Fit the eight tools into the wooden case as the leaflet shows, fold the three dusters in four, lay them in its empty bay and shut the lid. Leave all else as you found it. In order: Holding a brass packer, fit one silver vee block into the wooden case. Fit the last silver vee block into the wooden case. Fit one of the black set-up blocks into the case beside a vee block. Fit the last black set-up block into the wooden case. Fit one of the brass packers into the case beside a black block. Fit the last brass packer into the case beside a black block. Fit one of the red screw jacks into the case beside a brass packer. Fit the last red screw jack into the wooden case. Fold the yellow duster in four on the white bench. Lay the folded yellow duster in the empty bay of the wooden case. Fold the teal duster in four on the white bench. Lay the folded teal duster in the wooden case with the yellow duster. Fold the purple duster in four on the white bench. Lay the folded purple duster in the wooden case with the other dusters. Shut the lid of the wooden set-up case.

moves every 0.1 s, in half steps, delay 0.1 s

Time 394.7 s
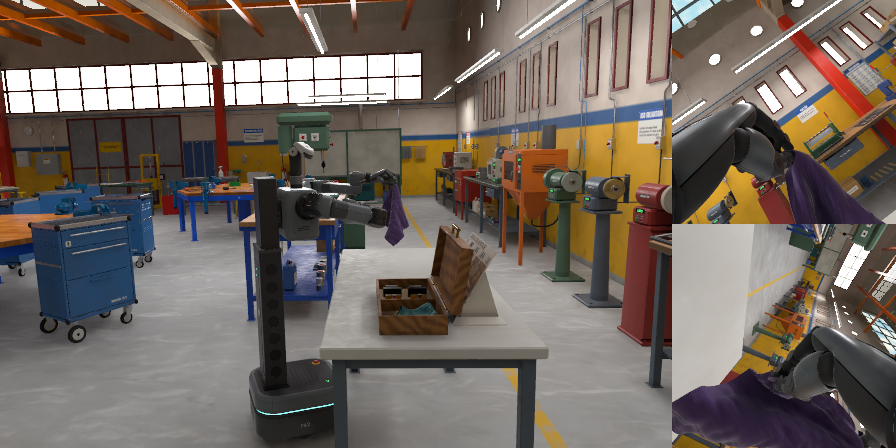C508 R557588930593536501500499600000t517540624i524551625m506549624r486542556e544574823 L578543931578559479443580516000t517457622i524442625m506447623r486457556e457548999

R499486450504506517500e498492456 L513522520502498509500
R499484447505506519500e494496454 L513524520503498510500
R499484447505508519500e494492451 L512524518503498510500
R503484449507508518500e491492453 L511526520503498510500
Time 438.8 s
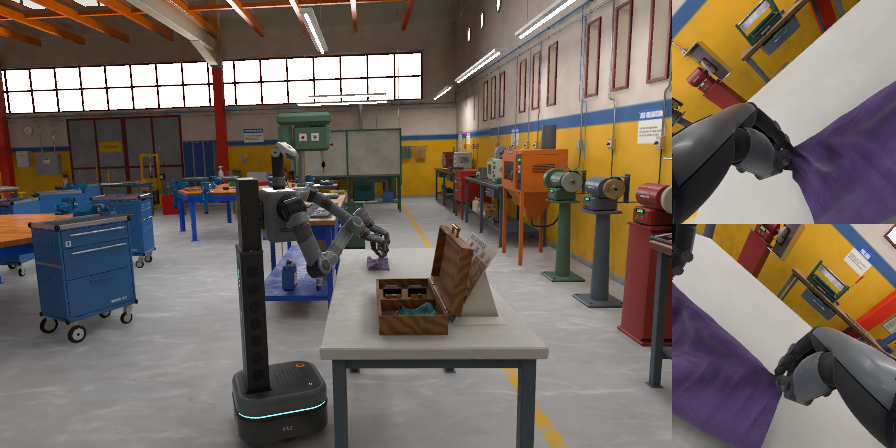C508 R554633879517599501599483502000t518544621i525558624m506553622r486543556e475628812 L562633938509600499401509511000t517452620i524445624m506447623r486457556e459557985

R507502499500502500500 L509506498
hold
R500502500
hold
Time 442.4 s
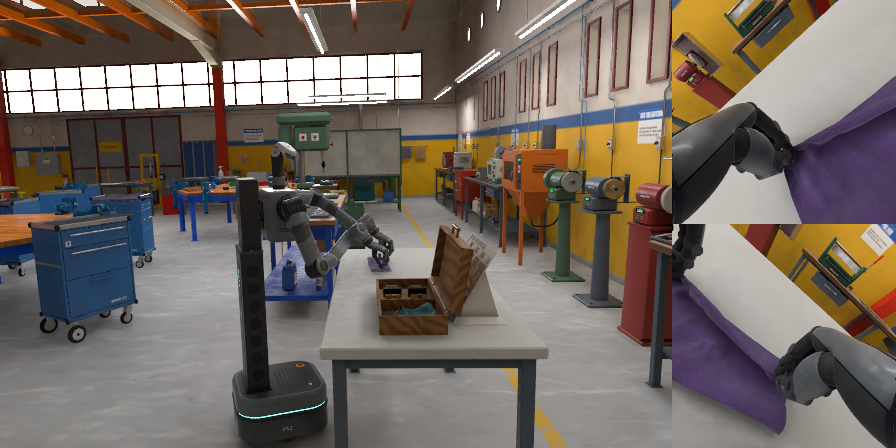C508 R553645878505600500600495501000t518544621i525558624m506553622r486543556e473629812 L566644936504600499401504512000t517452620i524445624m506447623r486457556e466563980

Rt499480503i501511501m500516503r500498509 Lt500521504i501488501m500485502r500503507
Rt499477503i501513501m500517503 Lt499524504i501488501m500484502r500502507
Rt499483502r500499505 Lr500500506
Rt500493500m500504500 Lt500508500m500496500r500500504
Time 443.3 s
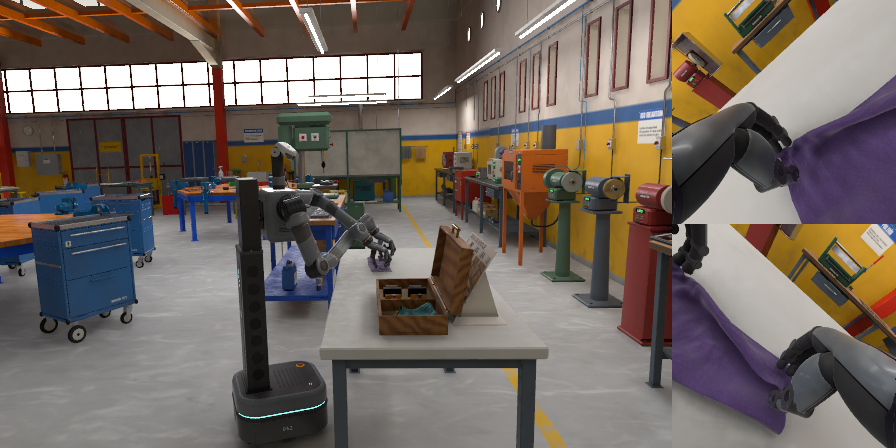C508 R553645878505600500600495501032t517522623i526572625m506571625r487540567e473629812 L566644936504600499401504512028t517476623i526431625m506431624r487460567e466563980

R500502500 L500502500
R497502500
R497504500
L498502501
hold
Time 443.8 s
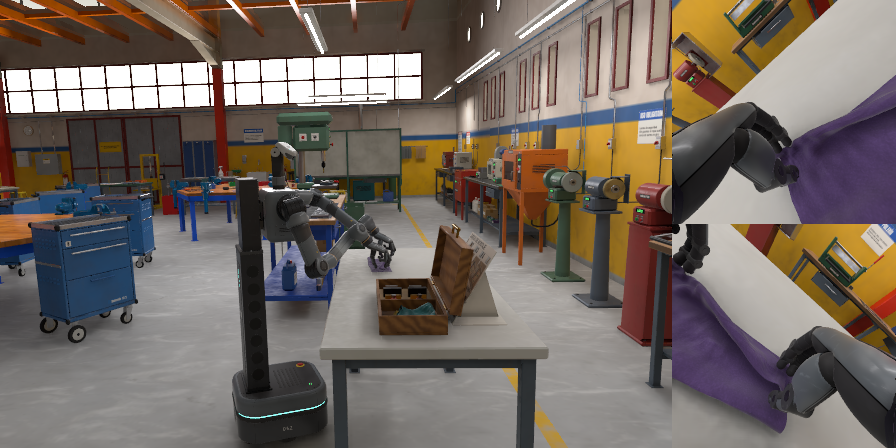C508 R552645878505600500600495501032t517522623i526572625m506571625r487540567e472629812 L566644936504600499401504512028t517476623i526431625m506431624r487460567e466563980

R499502498
R497502500t500499501m500501500 L500500500t500502500i500498500m500498500
L501500502
R498496501t500499500 L501496502
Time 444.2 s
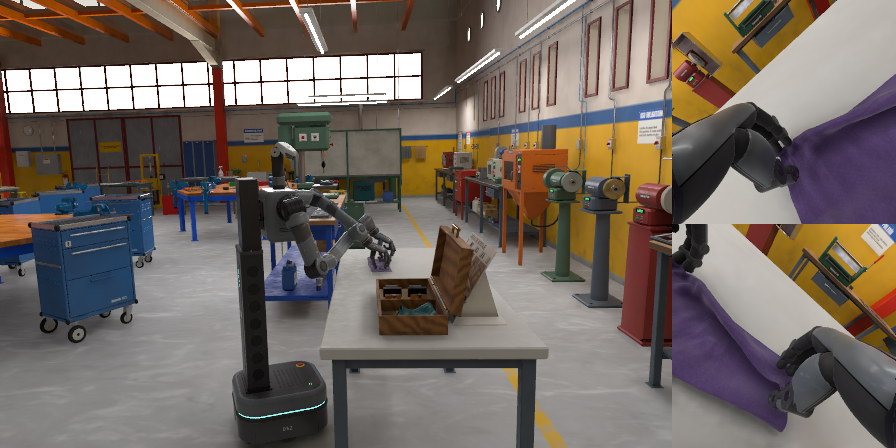C508 R552646878505600500600495501033t517522624i526572625m506572625r487540567e472629812 L566644936504600499401504512030t517477623i526430625m506430624r487460567e466563980

R498490501 L502490503e500484500
R497484500 L502484506t500502500i500498500m500498500
R497478500500498500500 L501480507
R496472501500496500500 L499476506500504500500i500498500m500498500
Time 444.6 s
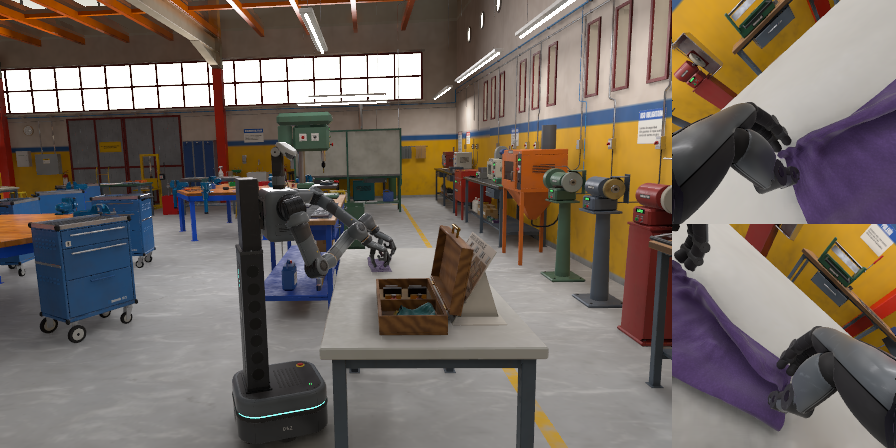C508 R552643878505600500600495501034t517521623i526572625m506572625r487540567e472628812 L567642937504600499401504512034t517478623i526428625m506428624r487460567e466561980

R495466504498492501500 L501470507500508500500
R494462505498486501500 L501466507500512500500
R494460505498484501500 L500464503500516500500
R494460505500484503500 L500464503500516500500
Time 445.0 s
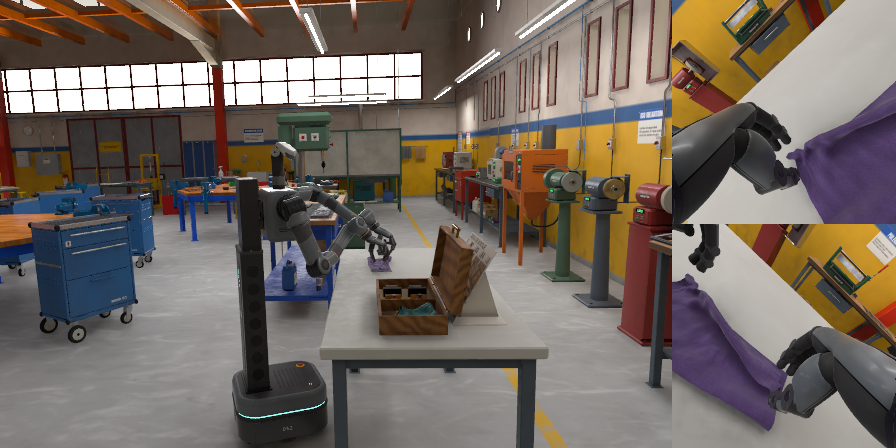C508 R551636879505600500600495508034t517521623i526572625m506572625r487540567e474628813 L567636939504600499402504519036t517479623i526427625m506427625r487460567e465556981

R495470504501488502500 L497472502501512502500
R497480502500492500500 L498482501501508502500
R498490501 L501490502500504500500
L501496502
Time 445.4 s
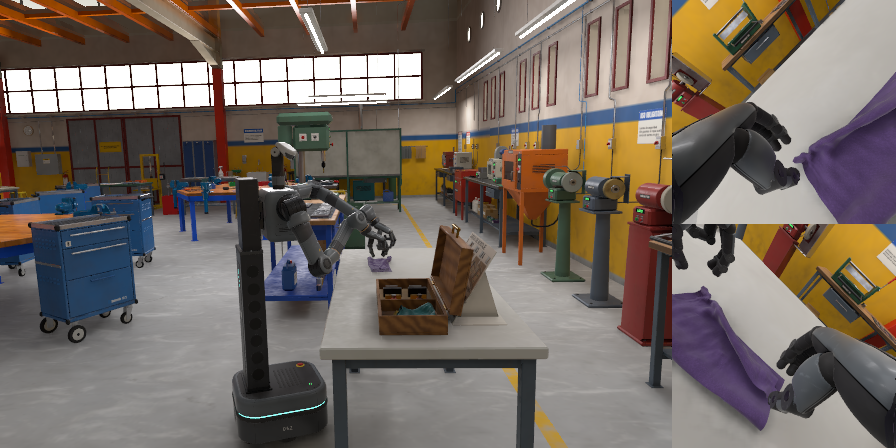C508 R550630880504600500599496516034t517521623i526572625m506572625r487540567e477627813 L567630939503600499404503527036t517479623i526427625m506427625r487460567e465551981

hold
R500500500
Rt500499500i500502500m500502500 Lt500499500i500501500
R502500499500496500500t500497500i500504500m500503500e507498492 L496500498500504500500m500501500
R503500500500492500500m500503500 L492500496500506500500
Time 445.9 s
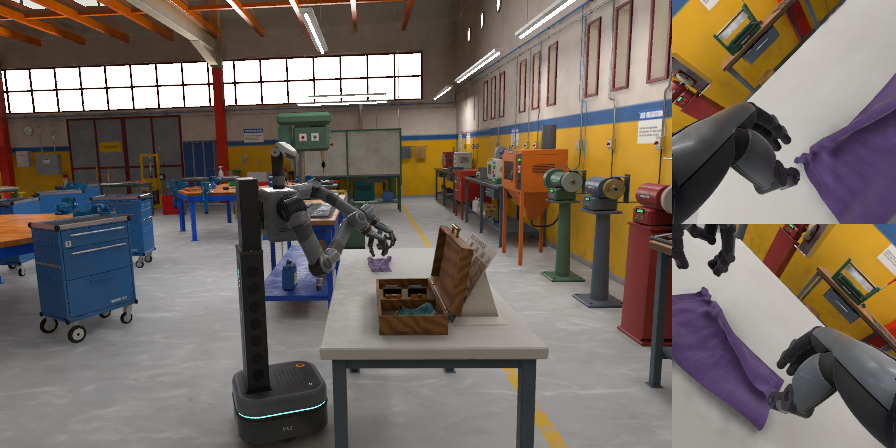C508 R550630880504600500598496517036t517520623i526573625m506574625r487540567e478627813 L566630939503600499404504528035t517479623i526428625m506427624r487460567e464550981

R506500501501488502500 L488498494502512499500
R507498499501482502500 L483498491502518499500
R510498500500474500500 L476498489502524499500
R513500497500470500500 L470496485503528498500e488476504
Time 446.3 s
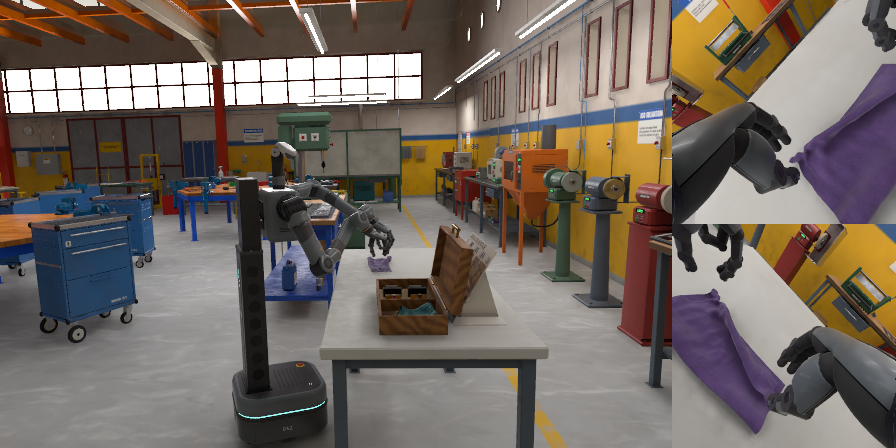C508 R551630880503600501596497528040t517518623i526575625m506575625r487540567e478626811 L563630938504600499407504537034t517478623i526428625m506428624r487460567e463549982

R514500499498468501500 L466496483504532499500e488476504
R514498499498466501500 L465496482504534499500e488480504
R514498499500464500500 L465498479502534499500
R514502499500466500500 L467500475502534499500
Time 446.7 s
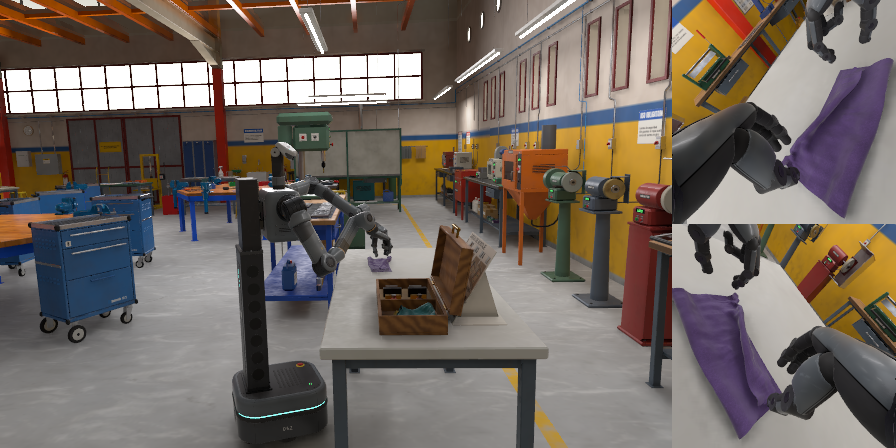C508 R554630880502600501586498550040t517518623i526575625m506575625r487540567e482624807 L556629934506600501419504558034t517478623i526428625m506428624r487460567e461545983

R514502499500466500500 L469500468504534499500
R514502499500464500500 L471500464506534498500
R514502502500464500500 L472502456505534496500
R514504499500466500500 L474502452503534498500
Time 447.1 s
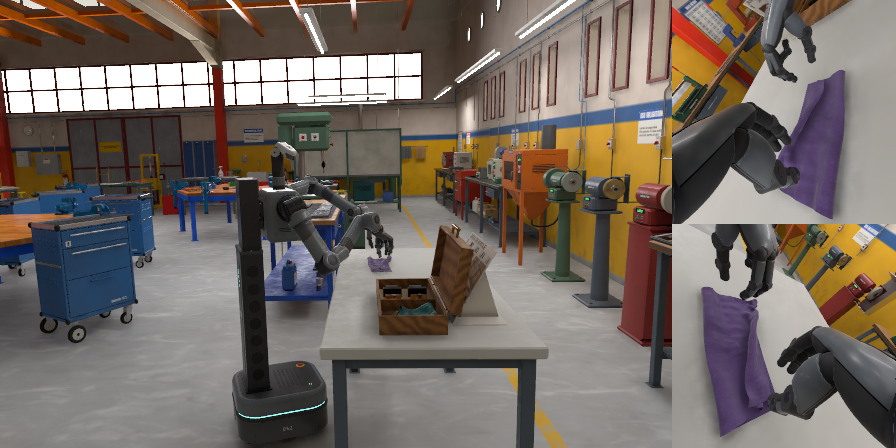C508 R558631880502600501568498574040t517518623i526575625m506575625r487540567e487621803 L549629926509600502439504579034t517478623i526428625m506428624r487460567e460546984

R513504500501466502500 L474502449503534498500
R513504500500466500500 L474502449503534498500e514504492
R511506501500466500500 L476504445505534496500
R513506500500466500500 L478504443503532495500
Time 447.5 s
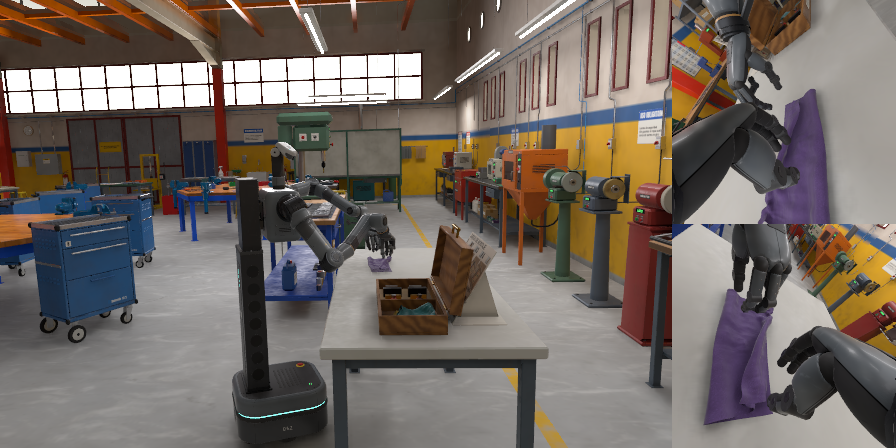C508 R561632880501600501547498588040t517518623i526575625m506575625r487540567e491617801 L544630915512599503461502592034t517478623i526428625m506428624r487460567e463547982

R511508501500468500500 L483506437502530496500
R507508502500468500500 L486508432500528497500
R504512502500470500500 L490510423500528497500
R504514502500472500500 L496512418502526496500e543510461
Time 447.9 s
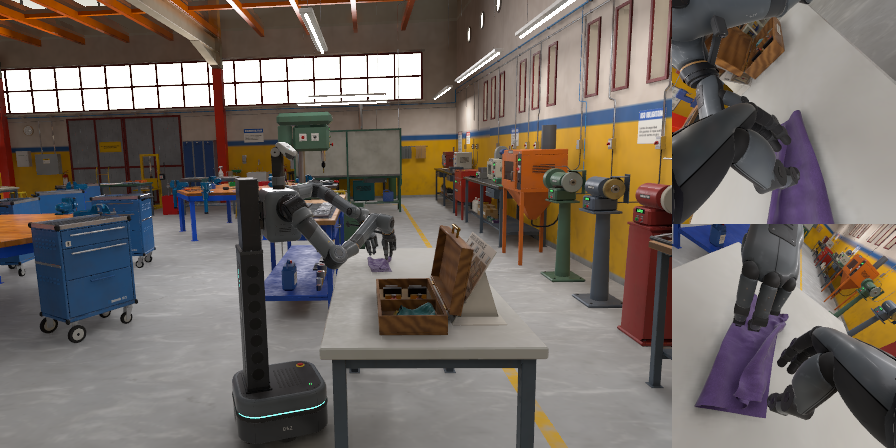C508 R562633880501600501526498596040t517518623i526575625m506575625r487540567e495615801 L541631902515599501479502598034t517478623i526428625m506428624r487460567e467550979

R502516503500476500500e511492504 L500514420502520496500
R501514502500480500500 L503514423500516497500
R500514503500486500500 L503514433499512498500
R495518504500490500500 L499518444500510500500
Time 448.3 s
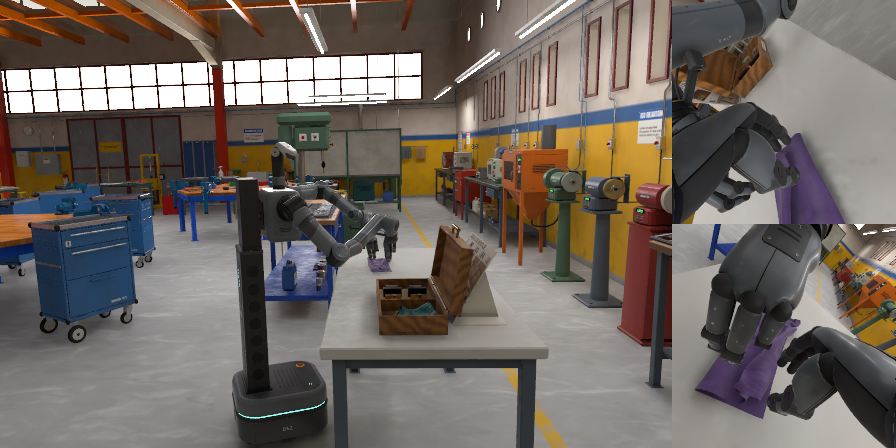C508 R563637881500600501509498600040t517518623i526575625m506575625r487540567e498612802 L541635883517599499495502600034t517478623i526428625m506428624r487460567e478553968

R497514502 L502514458
R498512501500498500500 L502514470499502498500
R498508501 L501510482
R498504501 L501506489
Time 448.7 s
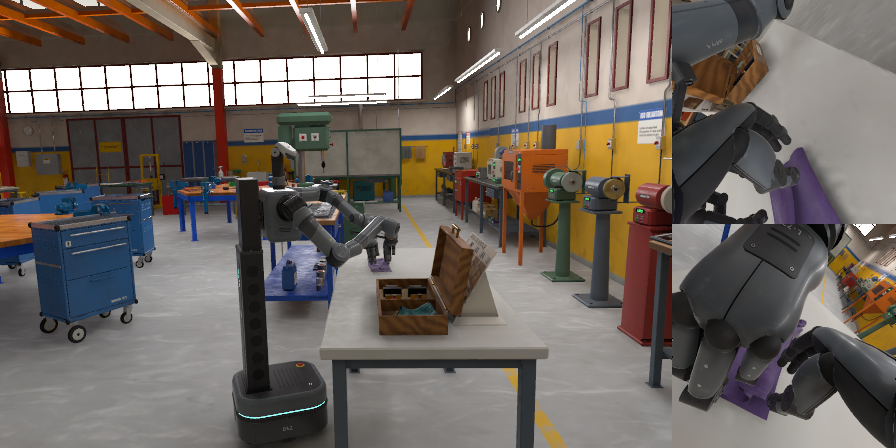C508 R562640881500600502506498600040t517518623i526575625m506575625r487540567e497613802 L542638877517598499498502600034t517478623i526428625m506428624r487460567e481556964

L501504494
hold
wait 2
R499502498 L500502500
R499506498 L500506500
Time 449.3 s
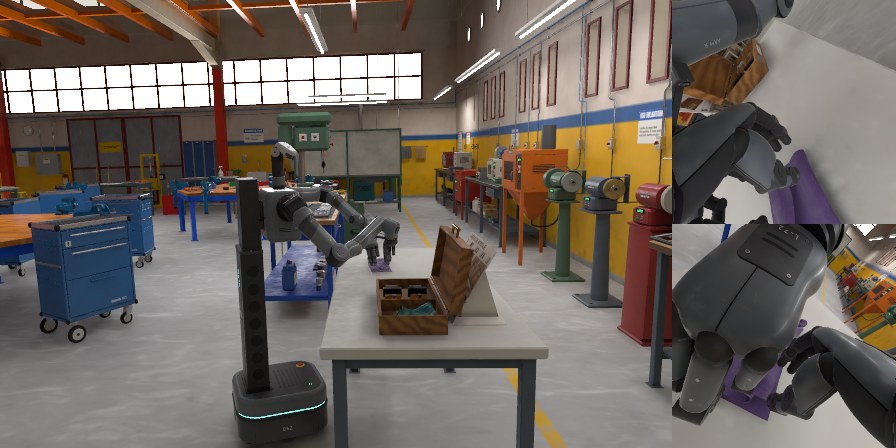C508 R562640881500600502506498600040t517518623i526575625m506575625r487540567e497613802 L542638875518598498498502600034t517478623i526428625m506428624r487460567e482556963

R498512497 L500514500
R498516497 L500520500
R496518498 L500520500
R497516500498500501500 L501518502
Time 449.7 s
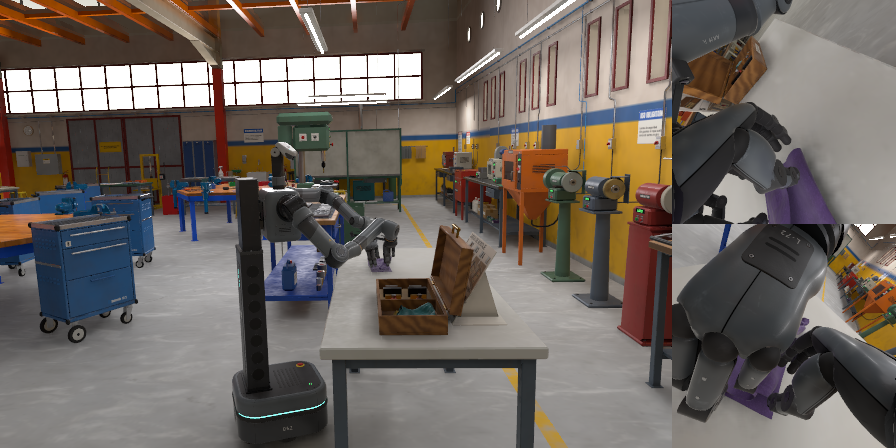C508 R562642881500600502506498600040t517518623i526575625m506575625r487540567e496614802 L542641876517598498498502600034t517478623i526428625m506428624r487460567e482558962

R500514500 L501516502
R500512500 L500514500
R500512500 L500510500
R500510500 L500508500
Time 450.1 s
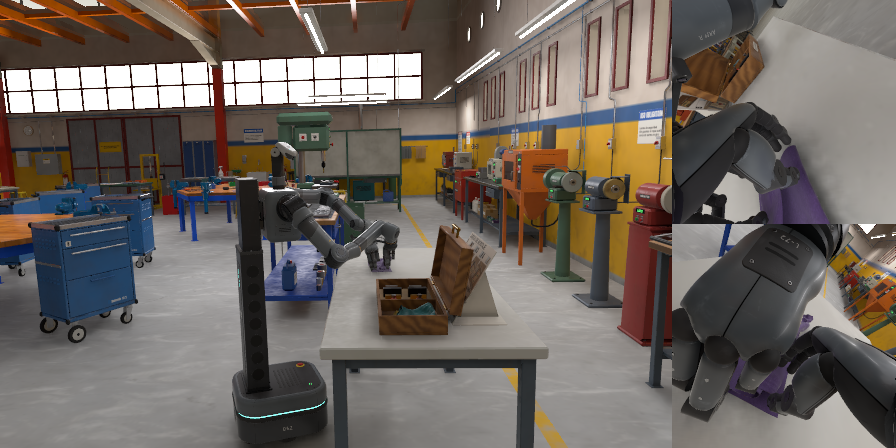C508 R561646881500600501506499600040t517518623i526575625m506575625r487540567e496614802 L542645876518598498498502600034t517478623i526428625m506428624r487460567e482560962

R500508500 L500508500
hold
R500502500 L500502500
hold
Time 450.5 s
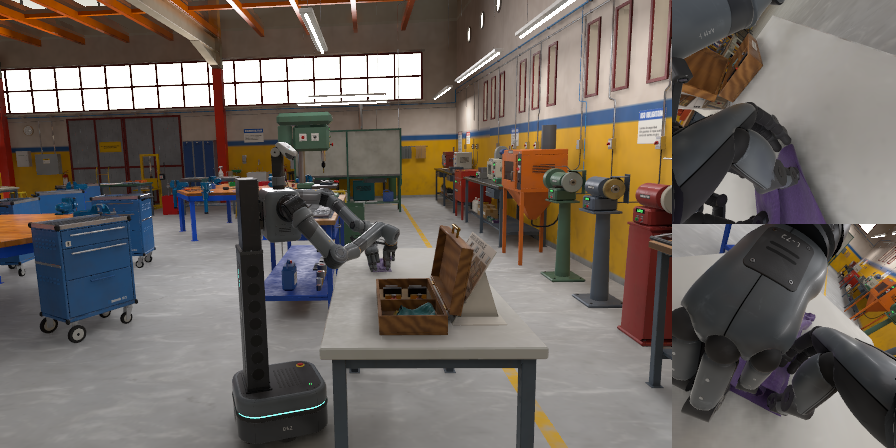C508 R562648881500600501506499600040t517518623i526575625m506575625r487540567e495614802 L542646876518598498498502600034t517478623i526428625m506428624r487460567e482561961

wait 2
R500502500 L499502498
hold
R500502500 L500502500
hold
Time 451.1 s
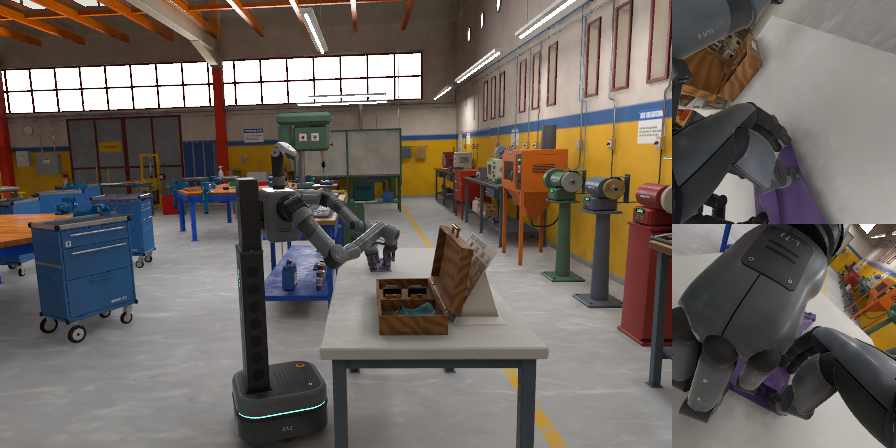C508 R562648881500600501506499600040t517518623i526575625m506575625r487540567e495614802 L542647875518598498498502600034t517478623i526428625m506428624r487460567e483562961

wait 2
R497502500 L500502500
L500504500
R500502500
hold
Ri500500499
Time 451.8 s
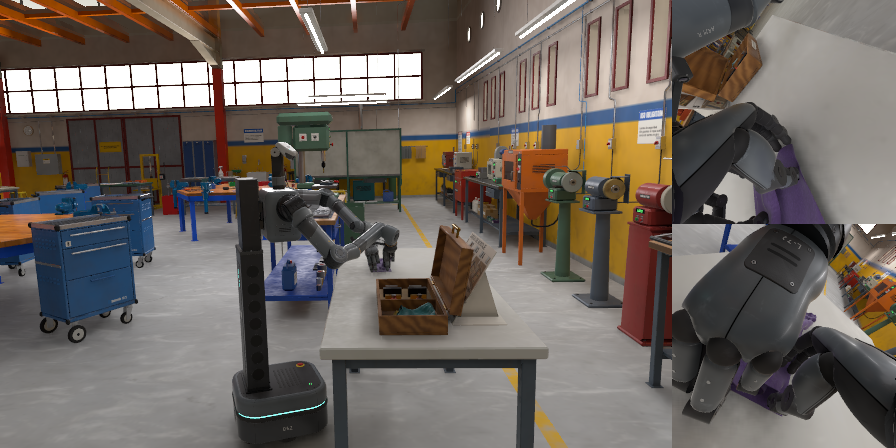C508 R561648881500600501506499600040t517518623i526575625m506575625r487540567e495615802 L542647875518598498498502600034t517478623i526428625m506428624r487460567e483562961

R500502500
hold
R500504500m500501500
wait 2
R500504500t500501500i500499500m500499500 Lt500502500i500498500m500498500
R501504502t500506499m500498499 Lt500501500i500499500m500500501
R500504503t501516497i500494499m500493498r500500497 Lt500500501m500501500
R500504503t502525494i499489498m500489497 L500502503t500497500i500502500m500503500
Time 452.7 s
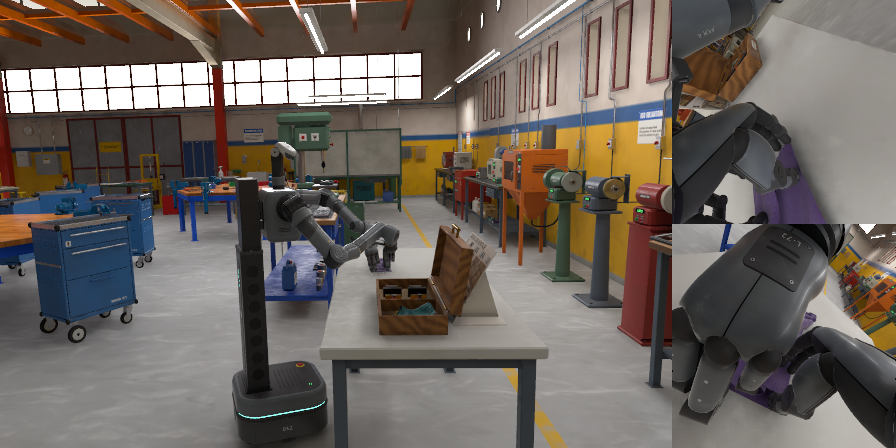C508 R561648881500600501506499600037t517521623i526575624m506574624r487540567e495615802 L542647875518598498498502600036t517479623i526428625m506427625r487460567e483562961

R500504503t502523494i499488498m500489497r500500497 Lt501490498i500505499m500505498r500500499
R501502504t501516495i499490498m500491498r500500497 Lt502481495i499511498m500509497r500500497
Rt501509498i499492499m500493499r500500497 Lt502475492i499514497m500512496
Ri499493499m500494500r500500497 Lt502480494i499511497m500510497r500500497
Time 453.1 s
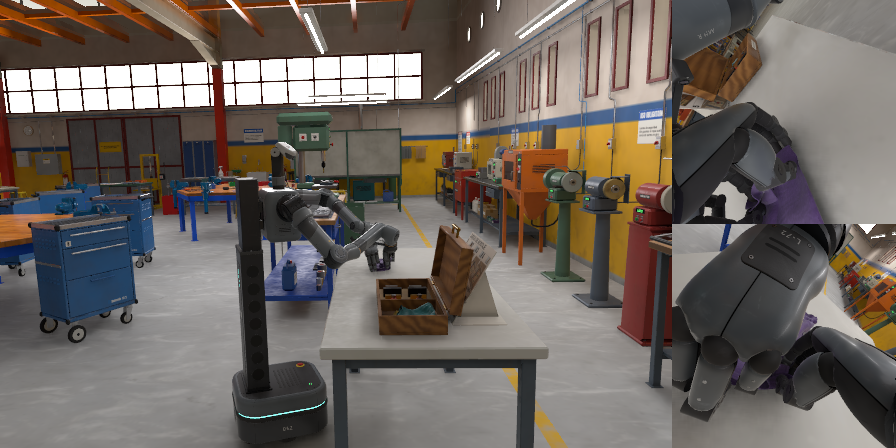C508 R561649881500600501506499600001t519545617i525563622m506562621r487540563e495615802 L542647876517598498498502600015t518466621i525435623m506435623r487460565e482562961

R500500503t500504500r500500497 Lt501491498i500506499m500506499r500500497
R500500503t500502500i500496500 L500498500t499503502i500501500m500500501r500500497
R501502504t499499501i500497500m500498500r500501497 Lt499508503i500500501m500497502r500500497
R501502504t499497502i500498500m500499501 Lt499508503m500498502r500500497
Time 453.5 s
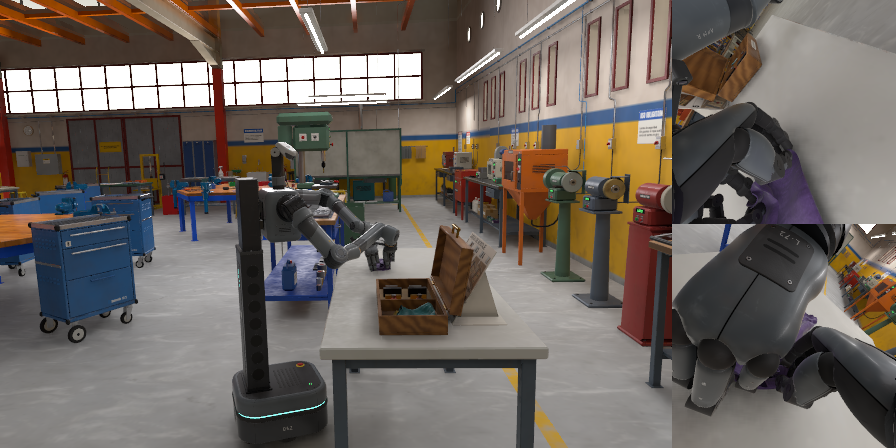C508 R561649882500600501506499600000t518544619i525561623m506558622r487541559e495615803 L542647876518598498498502600000t518456619i525440623m506441621r487460561e482562961

Rt499495502i500500501m500501501r500500501 L501500502t499506503
R500502503t499489504i500503502m500504503r500499509 Lt499507503i500498501m500499502r500500507
R500502503t500495502i500504501m500503501 Lt500501501m500499501r500500507
R500502503t500504500i500501500m500498500r500500504 Lt501489497i500504499m500504498r500499503
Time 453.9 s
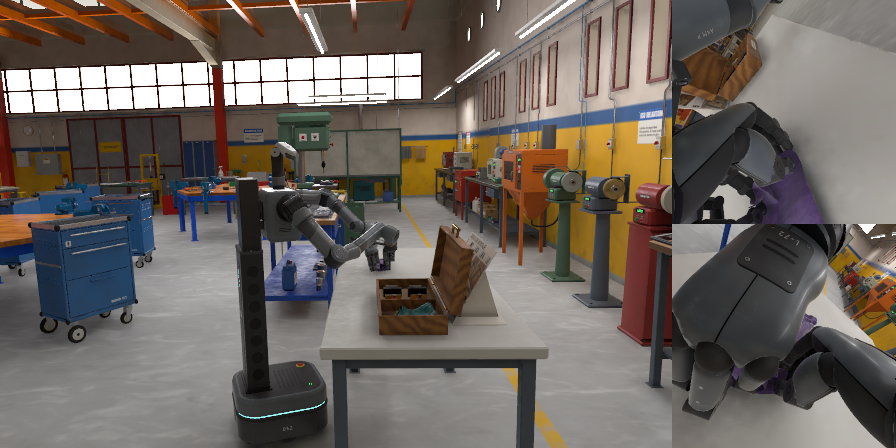C508 R562649883500600501506499600007t517536622i525560624m506560624r487540563e496615803 L542647876518598498498502600010t517465623i525439624m506439624r487460563e482562962

R500504503t501515495i500495498m500493497r500501498 Lt502479492i499510497m500510496r500500497
R501502504t503522491i499490497m500489496r500500497 L500500503t502479492i499511497m500510496r500500497
Rm500491496r500500497 Lr500500497
R501502502t502517493r500500497 Li499509497m500506498r500500497
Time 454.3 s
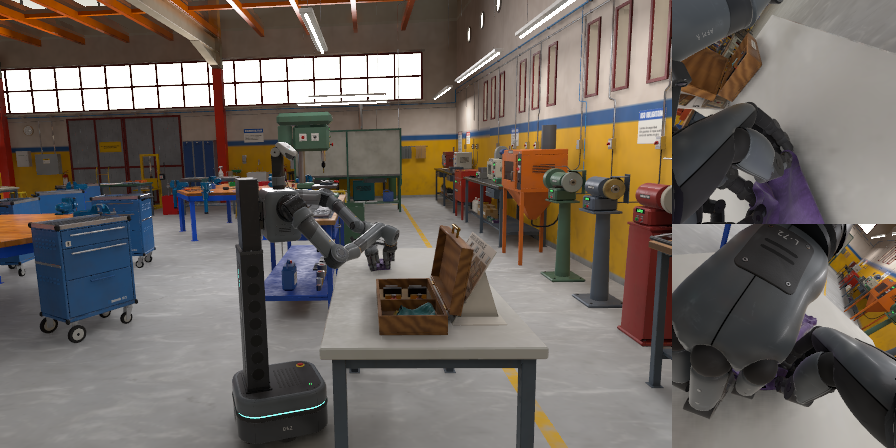C508 R562649883500600501506499600000t517543621i525559623m506556622r487541563e496614804 L542647876518598498498502600000t517456620i525442624m506445622r487460562e482562962

R500502503i499491497 Lt503485493i499510496
R500502503m500493497r500500497 Li499511496m500507497r500500497
Rt502517492i499490497m500492497 Lt503484493
Rr500501497 Lr500499498
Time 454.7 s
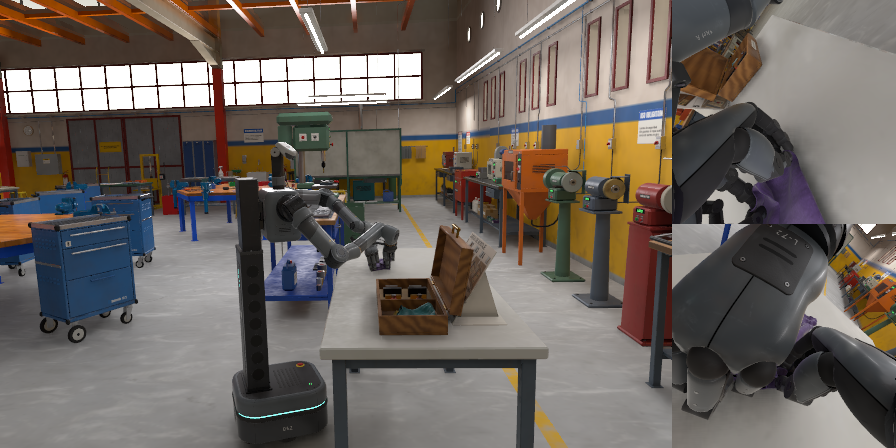C508 R562649884500600501506499600000t518544621i525559623m506556622r487541560e496614804 L542647876518598498498502600000t517455620i525442624m506446622r487460559e482562962

hold
Rt502518492i499490496m500492496 Li499512496m500507497r500499499
Rr500501499 Lr500499499
Ri499489496 Lr500499499
Rr500501499 Lt503483493m500507497r500499499
hold
L501502502t503483492
Rm500491496 L501504502t503483492i499513495m500508496
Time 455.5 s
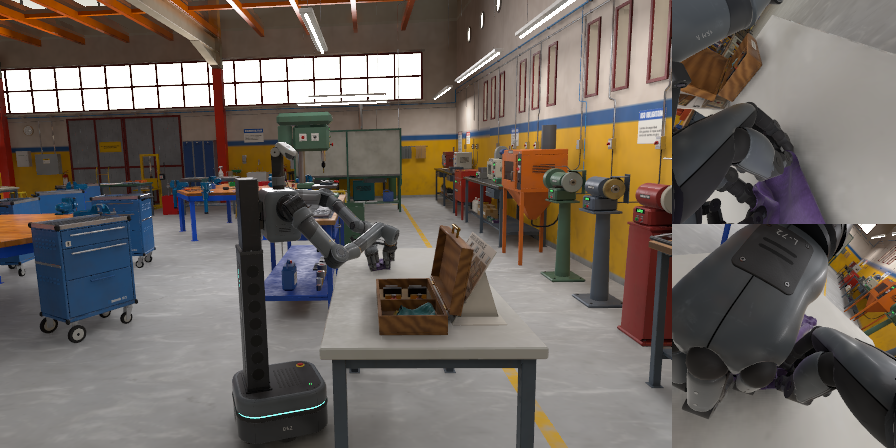C508 R562649884500600501506499600000t517543621i525558624m506555623r486543556e496614804 L542647876518598498498502600000t517455621i525442624m506446622r486458556e482562962

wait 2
R501500502t502519491 L498500501
R501494502 L500494503
R501486502 L499488506
R500478503 L499480506e500482503
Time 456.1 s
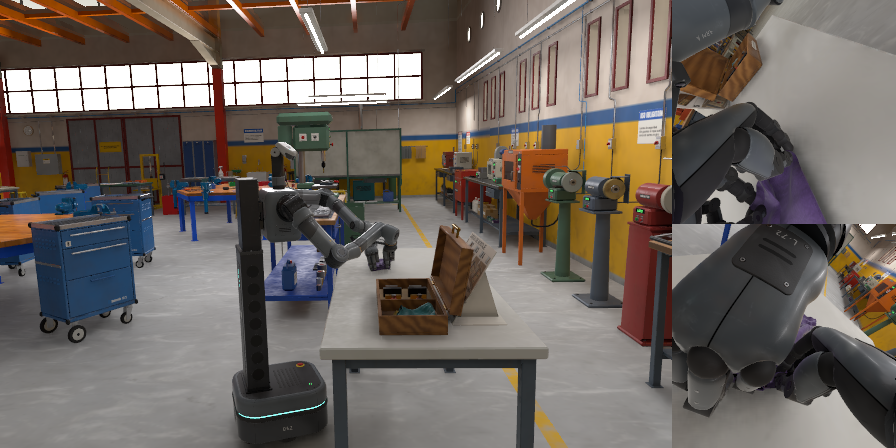C508 R562648884500600501506499600000t517544621i525558624m506555623r486543556e496614804 L542646877518598498498502600000t517455621i525442624m506446622r486458556e482562962

R500474503 L499476506
R500472503 L499474506
R501474504 L498474507
R501474504 L499474508
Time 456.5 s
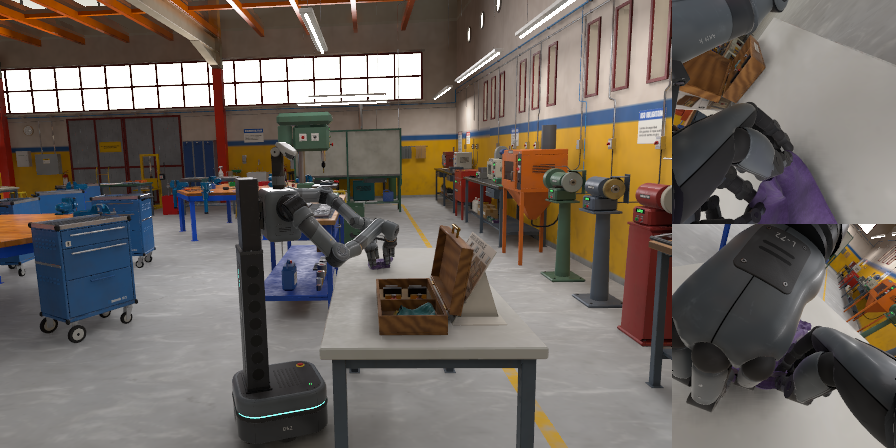C508 R562642885500600501506499600000t517544621i525558624m506554623r486543556e497613804 L542641878518598498498502600000t517455621i525442624m506446622r486458556e481558964

R501474504 L499476508
R500476503 L499478506
R500482503 L501484504
R500488503 L500488503
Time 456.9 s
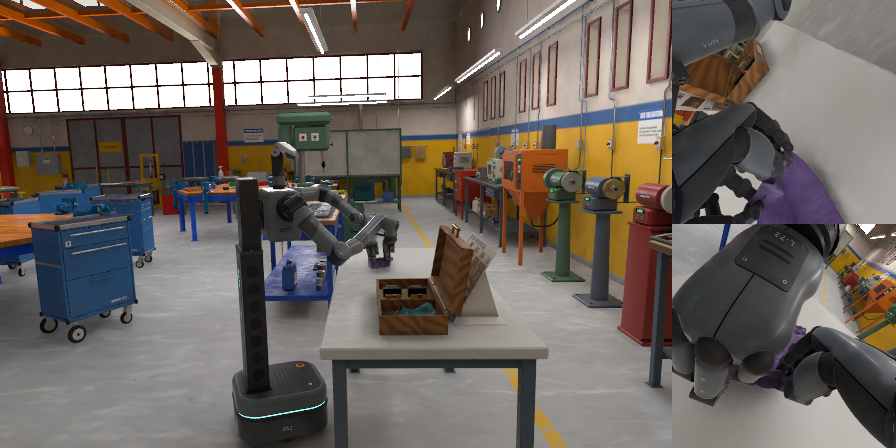C508 R562637885500600501506499600000t517544621i525558624m506554623r486543556e499611805 L542636880518598498497502600000t517455621i525442624m506446622r486458556e480556966

hold
R500498500
hold
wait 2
R500496503 L500496503
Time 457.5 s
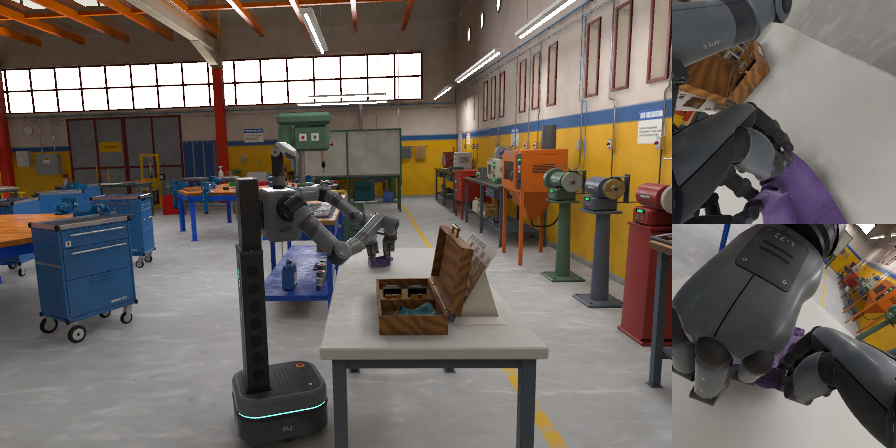C508 R562636886500600501506499600000t517544621i525558624m506555623r486543556e500611805 L542635880518598498498502600000t517455621i525442624m506446622r486458556e479555966

R499494506 L499492508
R499490511 L500486516
R500486516 L500482523
R500482523 L501476530
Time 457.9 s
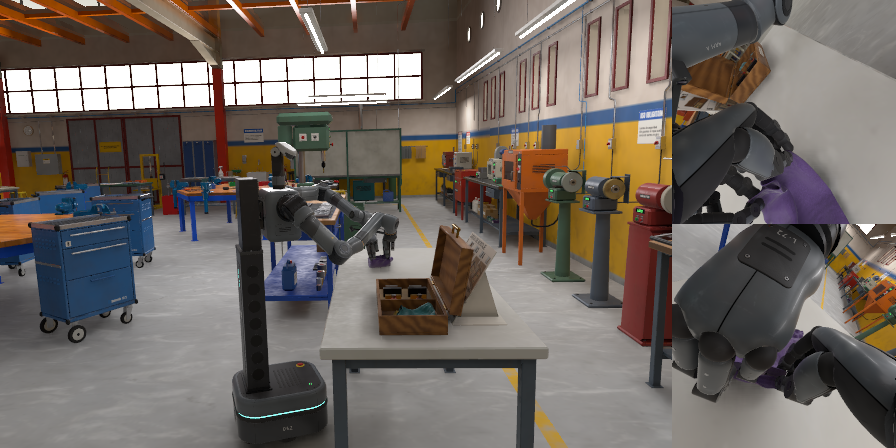C508 R562635887500600501506499600000t517544621i525558624m506555623r486543556e500611806 L542633882518598498498502600000t517455621i525442624m506446622r486458556e478555968

R501480527 L500474536
R499480531 L500472541e479482522
R500482536 L501476546
R500484538 L503478549
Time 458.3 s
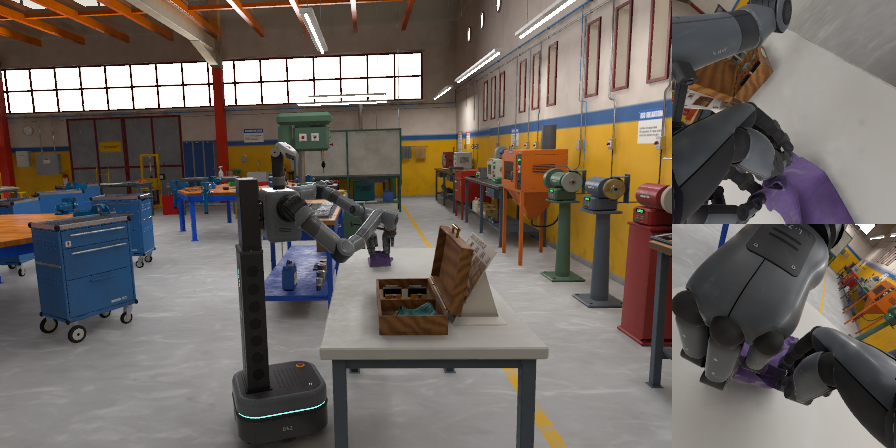C508 R562630895500600501506499600000t517544621i525558624m506554623r486543556e504609811 L542627892518598498498502600000t517455621i525442624m506446622r486458556e473551973

R502484542 L501482550
R501490543 L501486553
R501492543 L501490553
R501496543 L501496553
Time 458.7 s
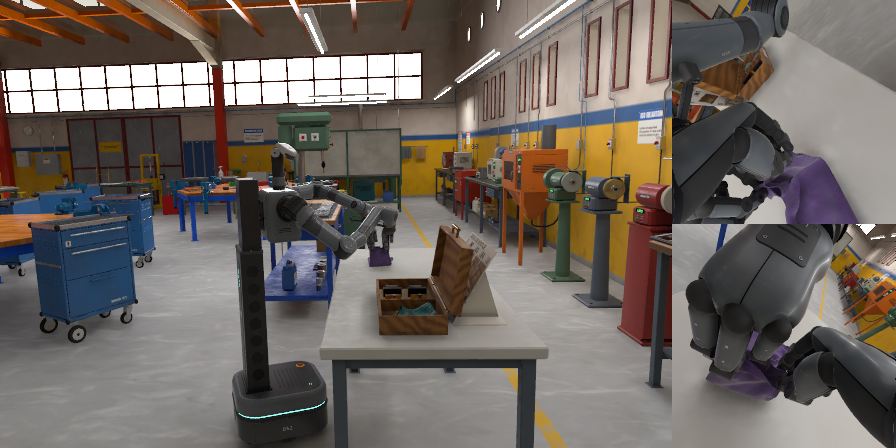C508 R562628902500600501506499600000t517544621i525558624m506554623r486543556e506607816 L542624902518598498498502600000t517455621i525442624m506446622r486458556e469551977

R502502544502500499500 L503500552e480498516
R504506543 L503506552
R502510542 L501512550501500502500
R501512540 L501516550
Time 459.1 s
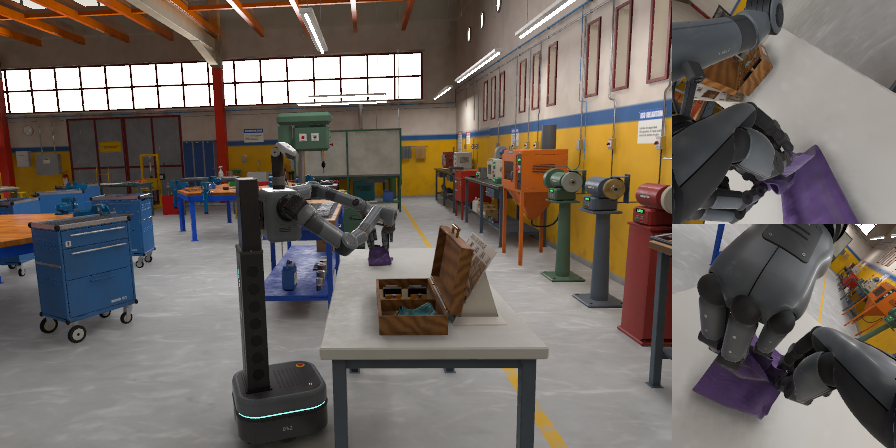C508 R563628912500600501506499600000t517544621i525558624m506554623r486543556e508604823 L543625913518598498498502600000t517455621i525442624m506446622r486458556e464552981

R501514540 L502516547
R501516537 L502518544
R502518534 L501520540
R502516532 L502522534
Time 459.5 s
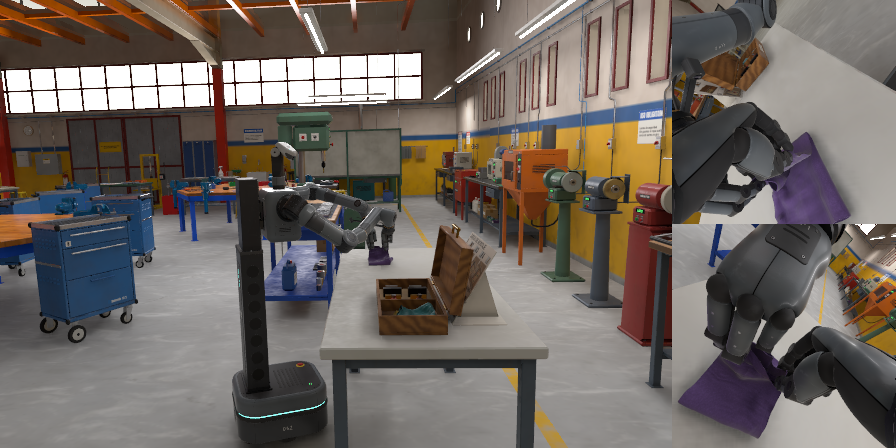C508 R563632920500600501506499600000t517544621i525558624m506554623r486543556e508602829 L543628923517599498498502600000t517455621i525442624m506446622r486458556e461555984

R501518527e504488517 L501524533e495506504
R502520524e507486509 L501526530
R501522520e507488509 L501526527
R501520520e504490512 L502528524
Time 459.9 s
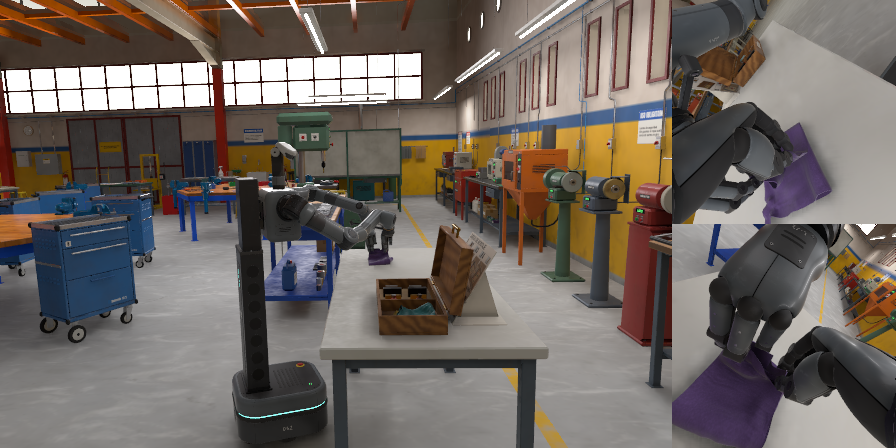C508 R564637927500600501506499600000t517544621i525558624m506554623r486543556e509599834 L543634930517599498498502600000t517455621i525442624m506446622r486458556e460558984

R501518520e504490512 L502526524
R501516517e505490509 L500522523
R500512513e505492509 L501516517
R500508510e502494506 L502510512
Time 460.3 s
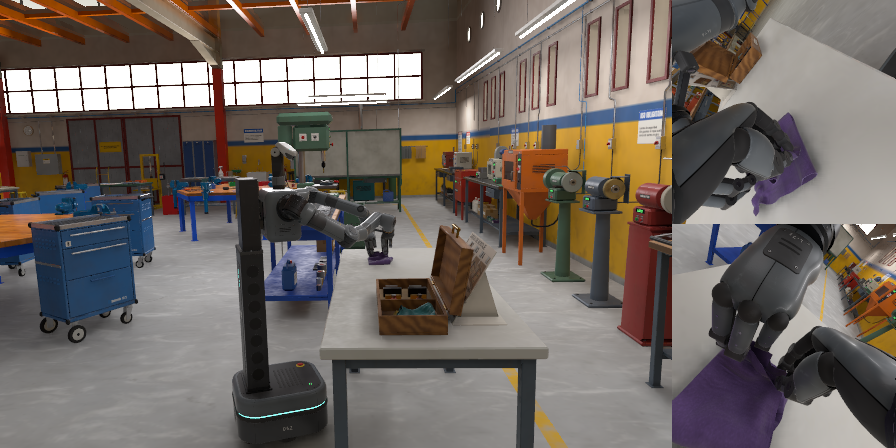C508 R564640930500600501506499600000t517544621i525558624m506554623r486543556e510597836 L544639935517599498498502600000t517455621i525442624m506446622r486458556e460560985

R499506506 L499506506
R500502503 L500504503
hold
hold
